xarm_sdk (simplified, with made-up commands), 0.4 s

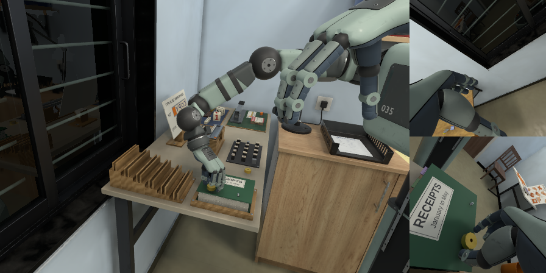R 511 -140 888, 0 1 -100, -63 78 1, 22, tips 13 15 104, 13 63 105, 6 37 63, -8 34 55. L 493 242 1245, 0 0 -100, -100 0 0, 81, tips 13 10 103, 18 -89 104, 3 -89 105, -11 -90 102. Base. Camera 662 471 1315, -17 -90 -40, -98 15 8
right.set_servo_cartesian([510.8, -140.5, 888.1, 179.7, 0.5, -141.1])
right.set_gripper_position(236)
right.move_thumb(12.8, 15.0, 104.3)
right.move_index(13.1, 63.1, 105.0)
right.move_middle(5.6, 36.9, 62.5)
right.move_ring(-8.1, 33.5, 54.9)
left.set_servo_cartesian([492.7, 241.9, 1244.6, 179.9, 0.0, -90.0])
left.set_gripper_position(850)
left.move_thumb(12.6, 10.3, 103.3)
left.move_index(17.7, -89.0, 104.3)
left.move_middle(3.4, -89.5, 105.3)
left.move_ring(-10.6, -90.1, 102.1)
base.move(0.0, 0.0, 0.0)

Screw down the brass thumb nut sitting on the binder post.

right.set_servo_cartesian([511.7, -141.5, 888.0, 180.2, 0.1, -95.4])
right.set_gripper_position(150)
right.move_thumb(12.8, 21.4, 104.4)
right.move_index(13.1, 57.7, 105.0)
right.move_middle(5.7, 36.9, 62.2)
right.move_ring(-8.1, 33.6, 54.8)
left.set_servo_cartesian([492.5, 242.3, 1244.6, 180.0, 0.0, -90.0])
base.move(-0.1, 0.0, 0.0)
